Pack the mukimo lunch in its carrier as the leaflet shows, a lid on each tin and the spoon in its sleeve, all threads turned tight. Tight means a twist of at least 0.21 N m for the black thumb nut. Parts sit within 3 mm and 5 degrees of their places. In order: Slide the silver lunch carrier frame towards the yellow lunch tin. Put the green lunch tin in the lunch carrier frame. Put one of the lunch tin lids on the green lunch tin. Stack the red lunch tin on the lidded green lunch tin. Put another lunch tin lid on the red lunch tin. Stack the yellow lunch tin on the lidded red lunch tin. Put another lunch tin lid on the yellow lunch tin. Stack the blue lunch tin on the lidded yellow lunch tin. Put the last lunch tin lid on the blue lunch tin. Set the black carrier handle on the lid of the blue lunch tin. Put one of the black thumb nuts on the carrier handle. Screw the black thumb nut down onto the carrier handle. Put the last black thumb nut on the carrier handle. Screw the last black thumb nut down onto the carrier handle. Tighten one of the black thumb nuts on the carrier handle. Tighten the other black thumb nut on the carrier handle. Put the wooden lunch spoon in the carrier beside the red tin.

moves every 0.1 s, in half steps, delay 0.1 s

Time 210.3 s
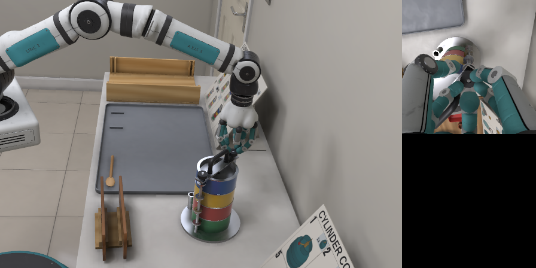C532 R542693536500600500553500415031t500466647i515495646m510512646r513483593l484495646e442606539

R496506500500608500500m499503501l501499501
R496506500500610500500m498505502l502499501
R497506501502610501500m497507502l502498501
R497506501502610501500m497508502l502498501
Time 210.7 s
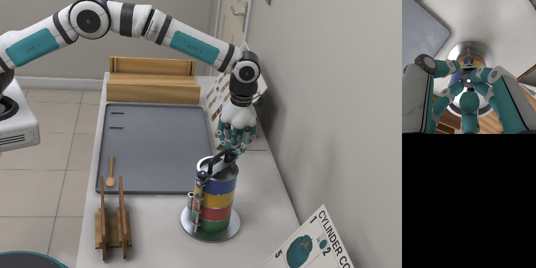C532 R542693536500600500479500402032t500466647i515495646m510512647r513483593l485496647e442606540

R497502498500584500500m497507502l501497501
R497496498500540500500
R498492499500484500500m502496499l498501499
R498492499500432500500l497502498
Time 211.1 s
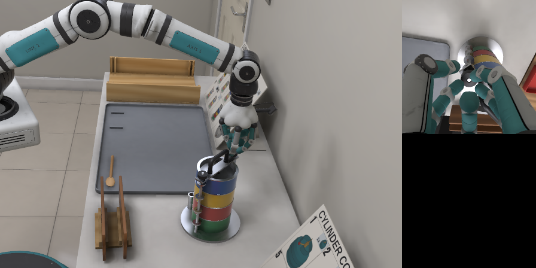C532 R542692536500600500439500421035t500466647i515495646m507519648r513483593l486493648e442606539

R497494501500402500500l498502499
R497496501500392500500l499500500
R497498501500392500500
R497498501500392500500l501500500
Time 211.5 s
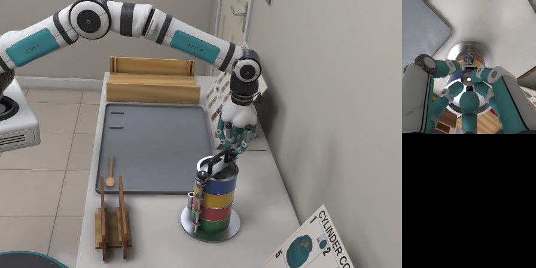C532 R542692536500600500505500400032t500466647i515495646m510513647r513483593l484495646e442606539

R497498501500398500500
R498498499500436500500
hold
R497498498500496500500
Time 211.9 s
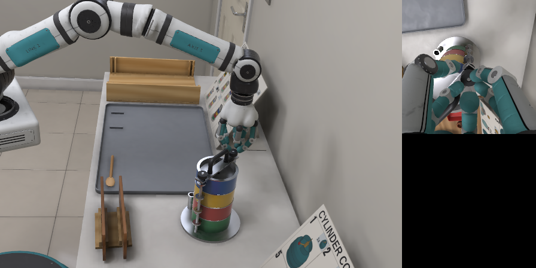C532 R542692536500600500559500419032t500466647i515495646m510513647r513483593l485495646e442606540

R496498500
R497498501
R497500501
R497506501
R497512501501508498500
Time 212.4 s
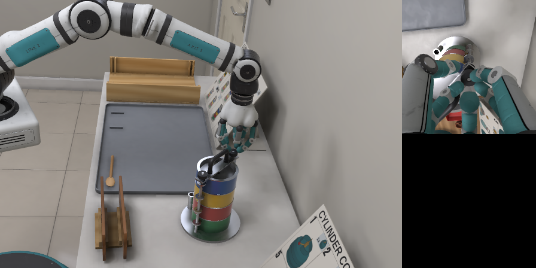C532 R541692536500600500560500420032t500466647i515495646m510513647r513483593l485495646e442606540

R497510501501546498500
R497506501500586500500i501500501l500499501
R497506501499604502500l500498501
R497506501500608500500i502501502l501497501
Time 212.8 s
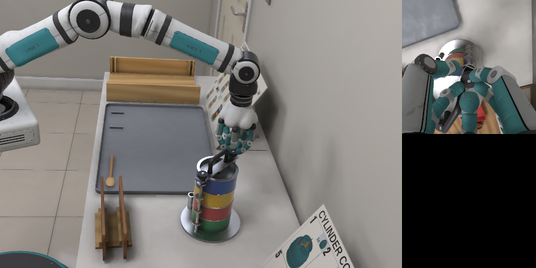C532 R542693536501600500532500405032t500466647i515494646m510513646r513483593l484496646e442606539

R497506501500610500500i503502502m499501501l501495501
R496506500502610501500l501494501
R497504498502590501500i504502502l500494501
R497496498500548500500
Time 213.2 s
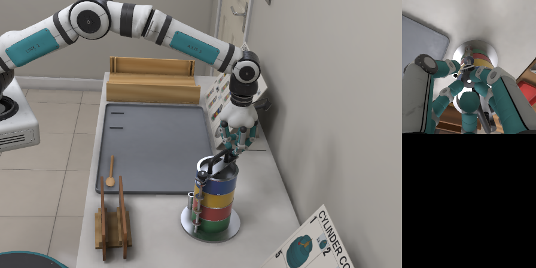C532 R542693536500600500454500411032t500466647i515495647m510513647r513483593l485493647e442606539

R496492500500494500500i500500499m500500499l499505499
R497492501500440500500i499498498l499507499
R498494499500406500500i498498498l500505499
R498496499500394500500i500499500l500501500
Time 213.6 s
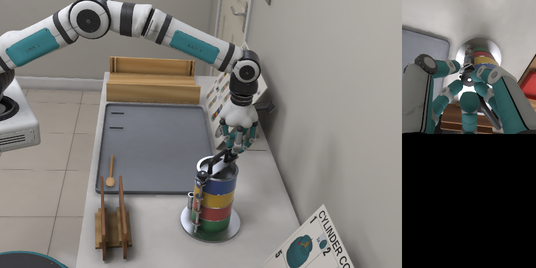C532 R541692536500600500454500411032t500466647i516495646m509513646r513483593l485495647e442606539

R497496501500392500500i500500501l500499500
R497498501500392500500
R497500501500394500500
R498506499500428500500
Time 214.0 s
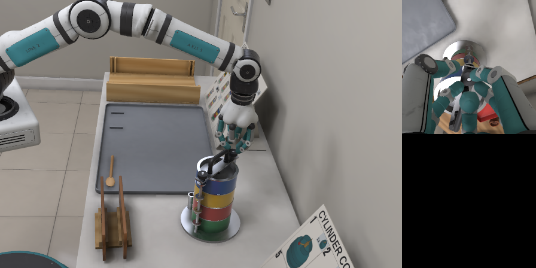C532 R542692536500600500531500405032t500466647i516494647m509513646r513483593l484495647e442606539

R498512499
R497510501500530500500
R497508501500580500500
R497508501500604500500i500502500l500498501
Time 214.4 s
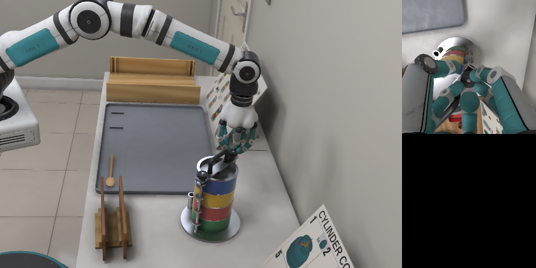C532 R542693536500600500552500415032t500466647i515494647m510513646r513483593l484496646e443606540

R498508499500610500500i501503499m500500501l501496501
R498506499500610500500l501494501
R497506498500610500500i501504499m499499502l501493502
R497504501500598500500i501501500l501493502
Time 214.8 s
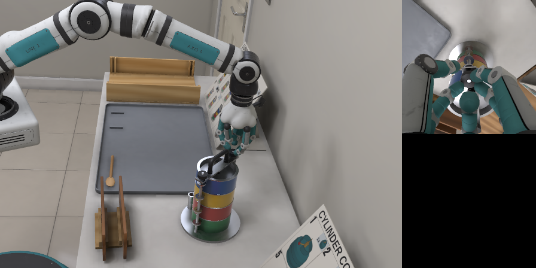C532 R541693536500600500477500403032t500466647i516496646m510513646r513483593l485496646e443606539

R497498501500558500500
R499494502500508500500
R499492502501452498500i499497501m501502499l498505499
R497494501501412498500m505505500l499506498
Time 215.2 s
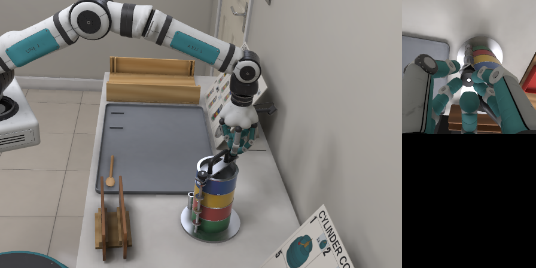C532 R542692536500600500440500420031t500466647i516497646m508513648r513483593l486489648e443606539

R497494498500394500500m502502498
R497496498500392500500m500500499
R497498501500392500500
R497500501500392500500
